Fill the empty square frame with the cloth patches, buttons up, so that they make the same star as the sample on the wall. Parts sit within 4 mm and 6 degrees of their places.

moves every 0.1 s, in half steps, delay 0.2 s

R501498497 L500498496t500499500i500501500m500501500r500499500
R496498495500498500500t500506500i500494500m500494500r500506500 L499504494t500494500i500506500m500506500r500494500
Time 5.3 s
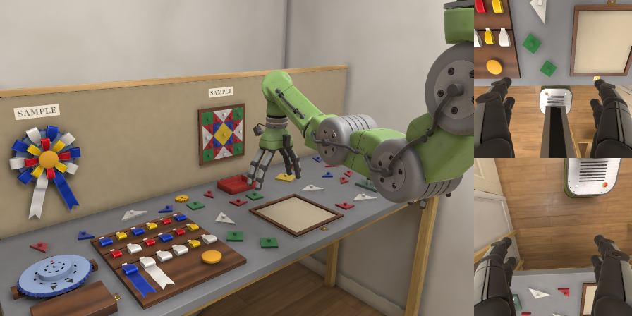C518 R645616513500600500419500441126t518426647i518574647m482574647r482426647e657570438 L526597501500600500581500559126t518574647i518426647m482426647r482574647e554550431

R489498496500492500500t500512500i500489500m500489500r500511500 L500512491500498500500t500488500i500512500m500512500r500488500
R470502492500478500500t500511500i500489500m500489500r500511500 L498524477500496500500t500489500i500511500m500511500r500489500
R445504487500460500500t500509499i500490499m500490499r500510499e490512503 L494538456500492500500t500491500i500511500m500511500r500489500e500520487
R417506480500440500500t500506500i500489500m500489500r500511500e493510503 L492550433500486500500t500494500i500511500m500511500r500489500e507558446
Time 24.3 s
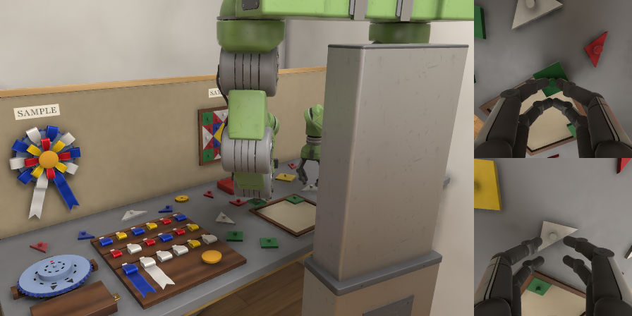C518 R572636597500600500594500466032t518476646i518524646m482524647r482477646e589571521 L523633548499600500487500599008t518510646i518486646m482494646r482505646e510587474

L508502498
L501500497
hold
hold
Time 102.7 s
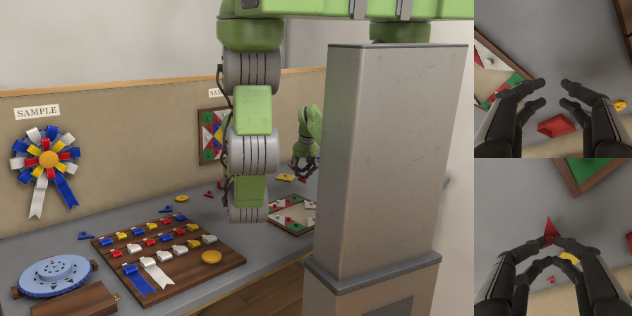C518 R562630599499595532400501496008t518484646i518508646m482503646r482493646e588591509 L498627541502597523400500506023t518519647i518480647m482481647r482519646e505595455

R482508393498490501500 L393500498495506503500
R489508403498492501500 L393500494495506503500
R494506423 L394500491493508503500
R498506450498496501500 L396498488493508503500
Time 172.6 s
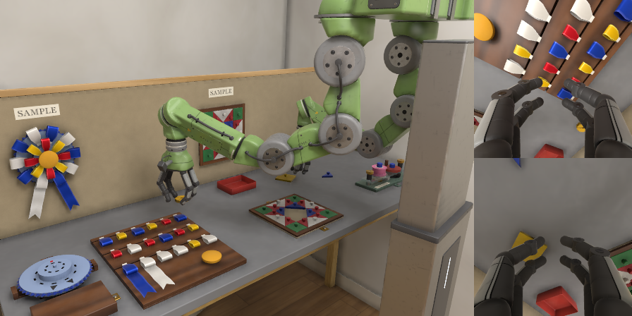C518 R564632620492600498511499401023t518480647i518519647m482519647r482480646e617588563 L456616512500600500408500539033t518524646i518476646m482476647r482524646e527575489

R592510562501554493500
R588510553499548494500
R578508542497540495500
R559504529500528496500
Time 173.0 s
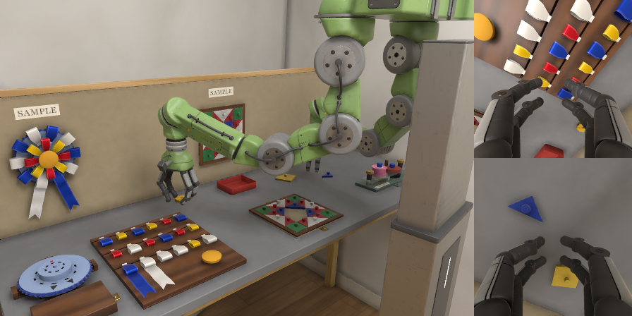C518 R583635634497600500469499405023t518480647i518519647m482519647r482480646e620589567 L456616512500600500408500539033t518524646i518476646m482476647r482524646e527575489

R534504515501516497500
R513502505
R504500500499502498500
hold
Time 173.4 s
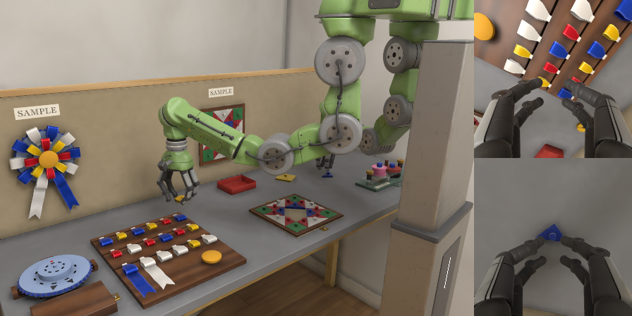C518 R596637641499600500449499414023t518480647i518519647m482519647r482480646e622589570 L456616512500600500408500539033t518524646i518476646m482476647r482524646e527575489

hold
hold
hold
hold
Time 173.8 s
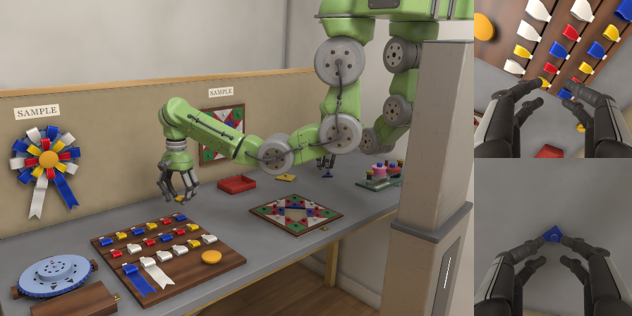C518 R596637641500600499448499415023t518480647i518519647m482519647r482480646e622589571 L456616512500600500408500539033t518524646i518476646m482476647r482524646e527575489

hold
hold
hold
R499498498
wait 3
R497512499501500502500
R495524498
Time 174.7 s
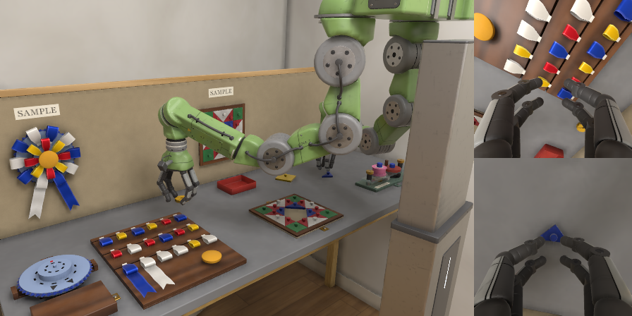C518 R596637641500600499448499415023t518480647i518519647m482519647r482480646e622588571 L456616512500600500408500539033t518524646i518476646m482476647r482524646e527575489

R496524497
R499516498
R500508500
hold
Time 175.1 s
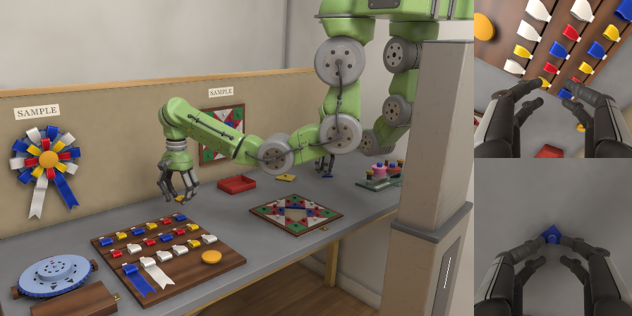C518 R595641641500600499448499415023t518480647i518519647m482519647r482480646e622590570 L456616512500600500408500539033t518524646i518476646m482476647r482524646e527575489

hold
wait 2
Rt500506500i500495500m500495500r500505500
hold
Rt500506500i500495500m500494500r500505500
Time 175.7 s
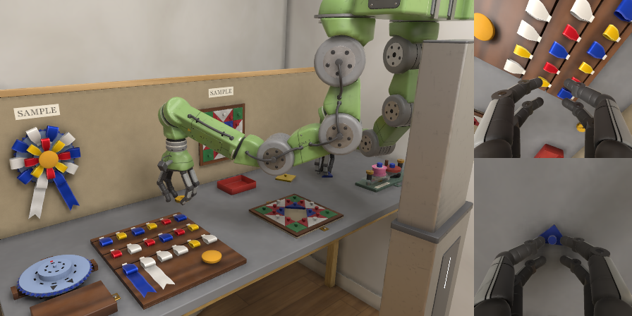C518 R595642641499600499448499415023t518481647i518519647m482519647r482481646e622590570 L456616512500600500408500539033t518524646i518476646m482476647r482524646e527575489

Rt500506500i500495500m500494500r500505500
Rt500506500i500495500m500494500r500505500
Rt500501500i500499500m500494500r500505500
Rm500494500r500505500
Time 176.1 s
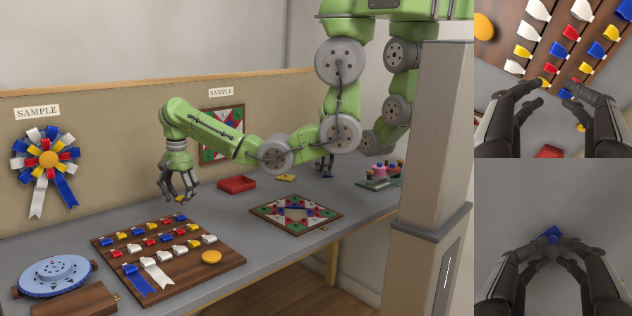C518 R595642641499600500448499415011t518488647i518514647m482512647r482487647e622590570 L456616512500600500408500539033t518524646i518476646m482476647r482524646e527575489

Rm500495500r500505500
Rt500500499i500499499r500505500
Rt500505498i500494498m500495498r500504498
Rt500510496i500487495m500489494r500509495
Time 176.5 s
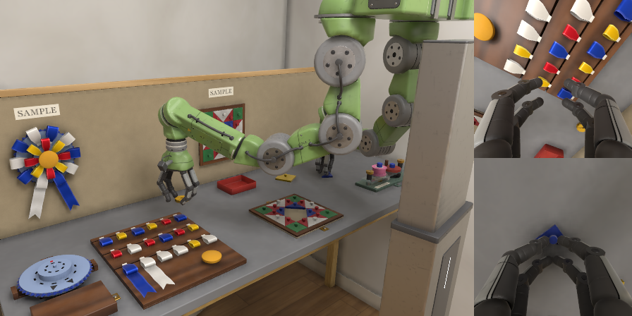C518 R595642641500600499448499415011t518487647i518515647m482506648r482492647e622590570 L456616512500600500408500539033t518524646i518476646m482476647r482524646e527575489

Rt500514495i500482493m500484491r500515492
R502494499t500513494i500481492m500484491r500515492
R501482497t500512495
R495468494502502499500
R482456486502504499500
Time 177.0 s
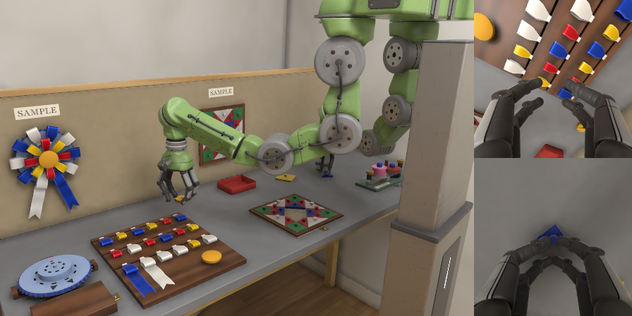C518 R595641641499600499448499415008t518490647i518513647m482504646r482493646e622590570 L456616512500600500408500539033t518524646i518476646m482476647r482524646e527575489

R463452474500510500500
R440452458500516500500
R426466447500520500500
R419482439500522500500
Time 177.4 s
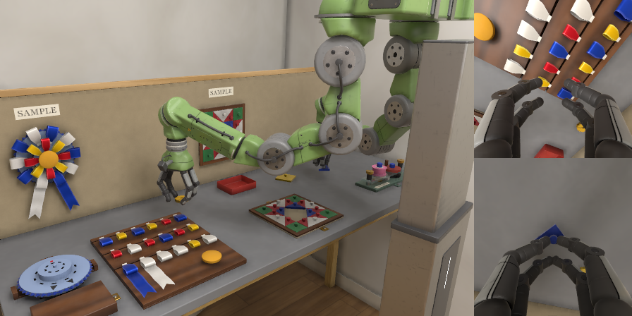C518 R589632637500600501443500418008t518490647i518513647m482504646r482494646e621588569 L456616512500600500408500539033t518524646i518476646m482476647r482524646e527575489

R423494433498522501500
R429500430498522501500
R434500428498524501500
R439500425499524503500
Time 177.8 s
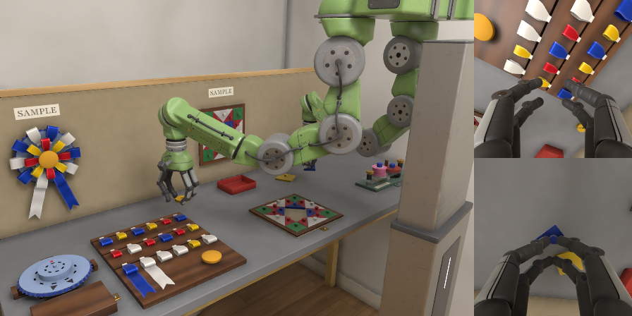C518 R571628624500600501430501428008t518490647i518513647m482504646r482494646e617588565 L456616512500600500408500539033t518524646i518476646m482476647r482524646e527575489

R447502421499522503500
R452502419498522501500
R456504414498524501500
R463504414501524502500
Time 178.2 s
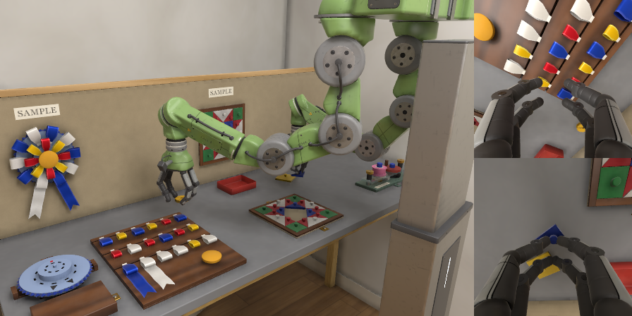C518 R558629607500600501419501442008t518490647i518513647m482504646r482494646e615590561 L456616512500600500408500539033t518524646i518476646m482476647r482524646e527575489

R469506413498522501500
R474508408498522501500
R479508406498524501500
R487508404498524501500
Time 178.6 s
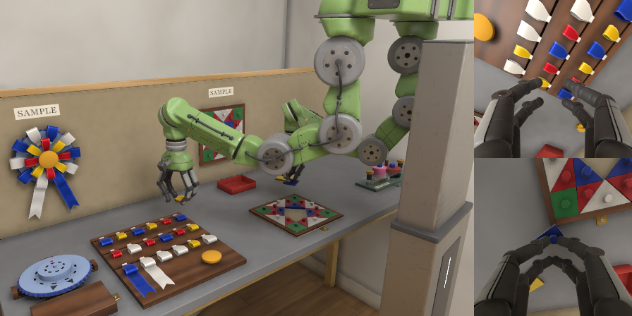C518 R549630588500600501410501457008t518490647i518513647m482504646r482494646e615592556 L456616512500600500408500539033t518524646i518476646m482476647r482524646e527575489

R492508401498524501500
R497508397498522501500
R501508395498522501500
R507506395498524501500
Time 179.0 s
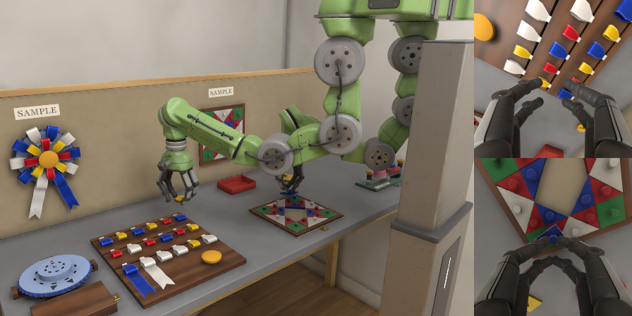C518 R546632566501600502403501474008t518490647i518513647m482504646r482494646e617594551 L456617512500600500408500539033t518524646i518476646m482476647r482524646e527575489

R511506404498522501500
R512504419498516501500
R510502442498512501500
R509502467
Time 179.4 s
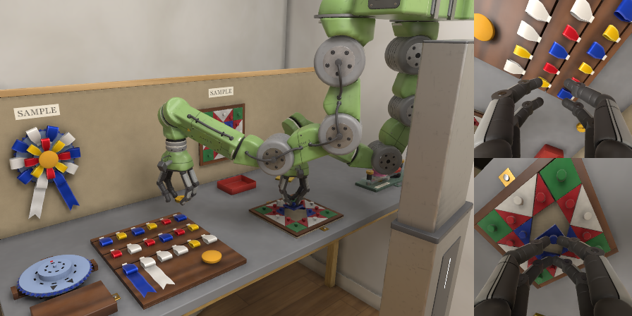C518 R547634545501600502401501490008t518490647i518513647m482504646r482494646e620596547 L456617511500600500408500539033t518524646i518476646m482476647r482524646e527575489

R505502487498502501500
R503500496498502501500
hold
hold
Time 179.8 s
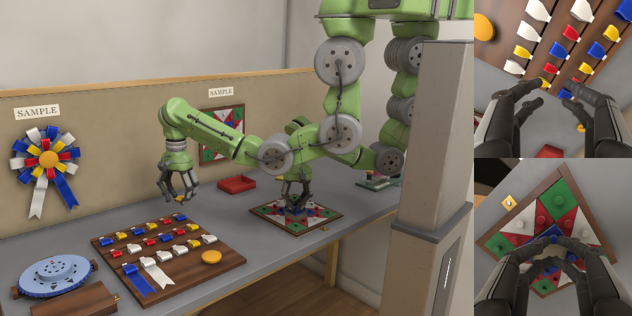C518 R548634538500600501400500494008t518490647i518513647m482504646r482494646e620597546 L456617512500600500408500539033t518524646i518476646m482476647r482524646e527575489

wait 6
R504500500
hold
hold
R503498501
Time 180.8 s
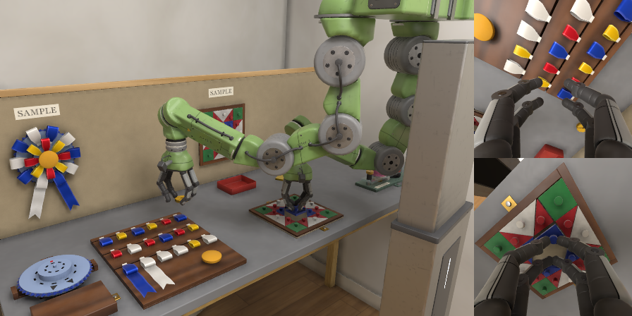C518 R548634538500600501400500495008t518490647i518513647m482504646r482494646e621597547 L456617512500600500408500539033t518524646i518476646m482476647r482524646e527575489

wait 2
R504500503
R504502503
R504508505498500501500
R503512505
R504518503
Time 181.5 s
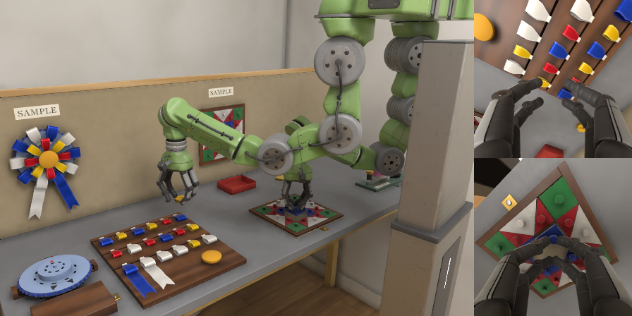C518 R548635538500600501400500495008t518490647i518513647m482504646r482494646e621597547 L456617512500600500408500539033t518524646i518476646m482476647r482524646e527575489

R502520499500502500500
R502518499
R503514501
R504508498
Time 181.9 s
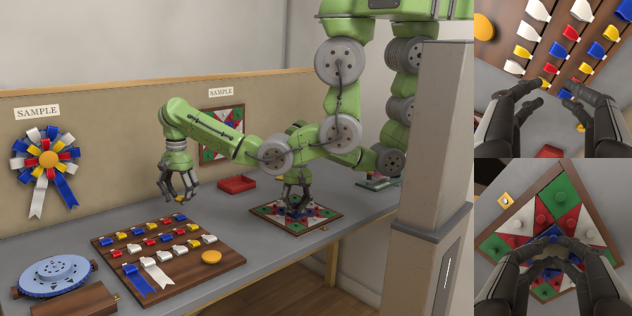C518 R548638539500600500400500495008t518490647i518513647m482504646r482494646e622598547 L456616512500600500408500539033t518524646i518476646m482476647r482524646e527575489

R504504494
R501502493
R502500495
hold
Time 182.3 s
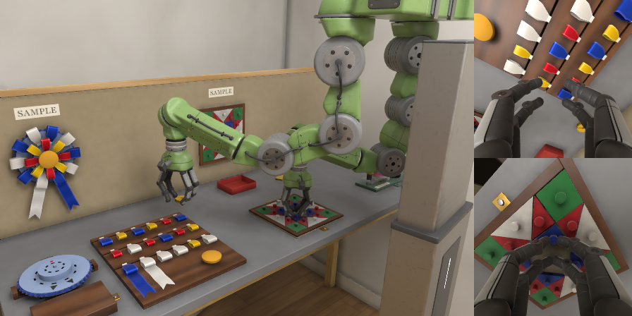C518 R548641538500600500400500496008t518490647i518513647m482504646r482494646e623598547 L456617512500600500408500539033t518524646i518476646m482476647r482524646e527575489

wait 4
Rt500506498i500490497m500492497r500507497
Rt500499500i500499500m500499500r500501500
Ri500501500m500501500r500499500
Rt500499500i500502500m500501500r500499500
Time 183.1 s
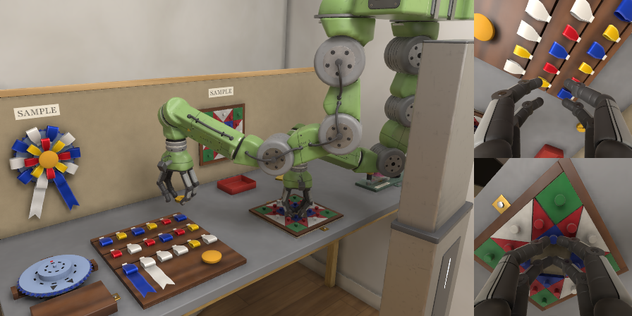C518 R548641538500600500400500496009t518488647i518514647m482505647r482493646e622598547 L456616512500600500408500539033t518524646i518476646m482476647r482524646e527575489

Rt500499499i500502499m500502499r500498499
Rt500498499i500503499m500502499r500498499
Rt500492500i500508500m500512500r500490500
Rt500489500i500511500m500516501r500486501
Ri500507500m500514501
Rt500496500
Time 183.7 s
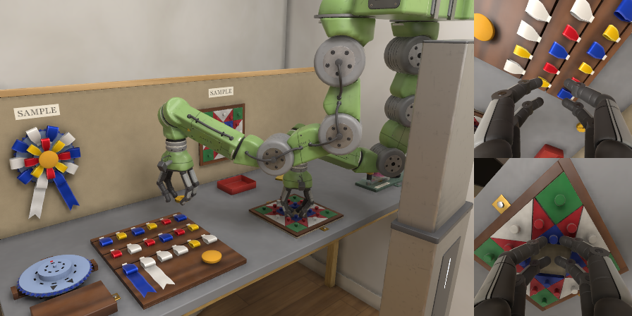C518 R548641538500600500400500496022t518482647i518520647m482512646r482486646e622598547 L456617512500600500408500539033t518524646i518476646m482476647r482524646e527575489

Ri500499500r500497500
Ri500499500
R502492504500498500500
R502482508
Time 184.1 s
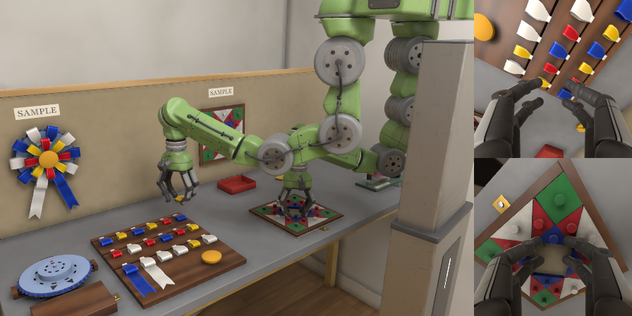C518 R548641538500600500400500496032t518476647i518524647m482523647r482477647e622598547 L456617512500600500408500539033t518524646i518476646m482476647r482524646e527575489

R501468526503494501500
R503456552505486502500
R502454579507480501500
R502460601509476500500
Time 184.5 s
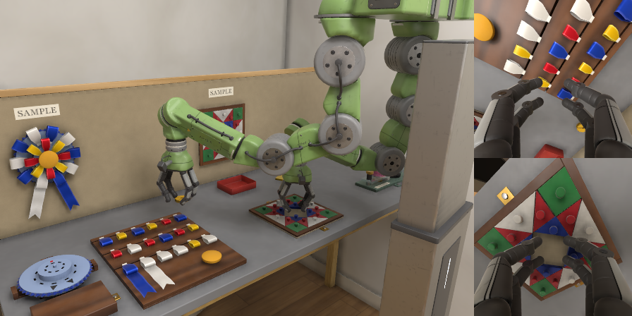C518 R548636542499600501400500492032t518476647i518524647m482523647r482476646e622597547 L456617511500600500408500539033t518524646i518476646m482476647r482524646e527575489

R501472613512474501500
R501486617512472503500
R502496619512472503500
R501502617513470505500
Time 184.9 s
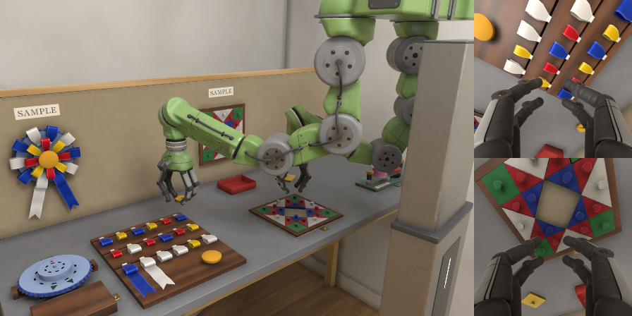C518 R548628564497600507404499474032t518476647i518524647m482523647r482476646e621595549 L456616512500600500408500539033t518524646i518476646m482476647r482524646e527575489

R501508617513470505500
R503510616512472506500
R504512618512472506500
R502514619512472507500
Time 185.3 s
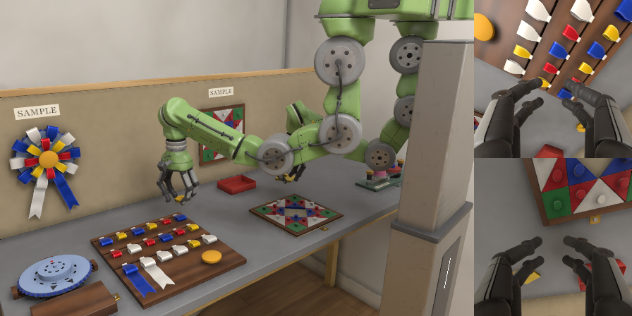C518 R548629590492599514412500453032t518476647i518524647m482523647r482476646e619595552 L456616512500600500408500539033t518524646i518476646m482476647r482524646e527575489

R501514617511472508500
R502514615511472508500
R504514605511474508500
R503510589509478509500
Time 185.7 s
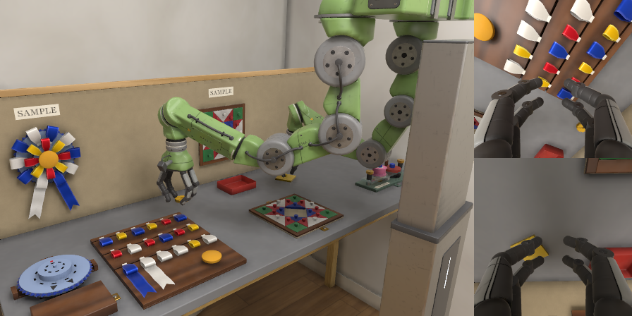C518 R548632616484597518424500435032t518476647i518524647m482523647r482476646e616595558 L456616512500600500408500539033t518524646i518476646m482476647r482524646e527575489

R502508564505484506500
R501506535504490503500
R502504514
hold
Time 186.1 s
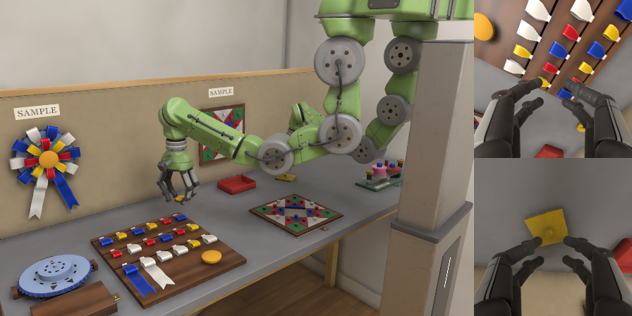C518 R548635633477596519434499425032t518476647i518524647m482523647r482476646e613594565 L456616512500600500408500539033t518524646i518476646m482476647r482524646e527575489

Re505482496
R500498500501500502500
hold
hold
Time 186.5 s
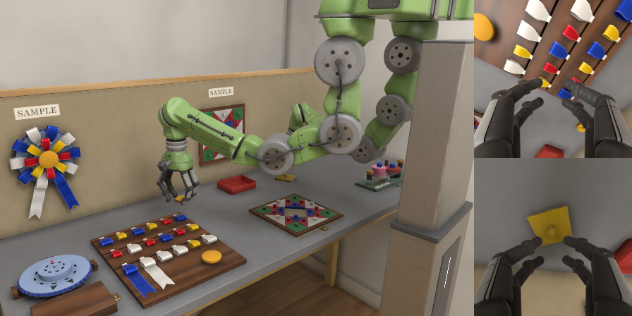C518 R548635634477595520435500424032t518476647i518524647m482523647r482476646e613594566 L456616512500600500408500539033t518524646i518476646m482476647r482524646e527575489

hold
hold
R504512498t500506500i500495500m500494500r500505500
R505526497
R505526497t500506500i500495500m500494500r500505500
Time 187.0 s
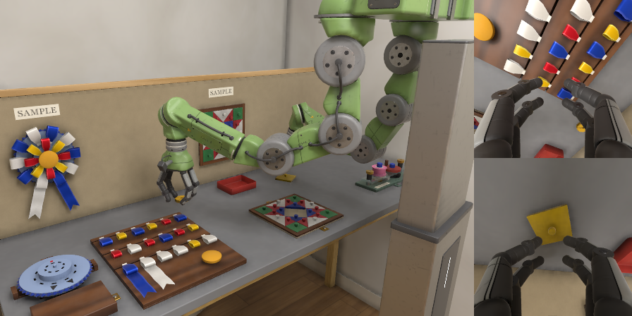C518 R548635634476595520435500424032t518476647i518524647m482523647r482477646e613594566 L456616512500600500408500539033t518524646i518476646m482476647r482524646e527575489

R504518498t500506500i500495500m500494500r500505500
R502508499t500505500i500495500m500494500r500505500
R502502499t500506500i500495500m500494500r500505500
Rt500506500i500495500m500494500r500505500
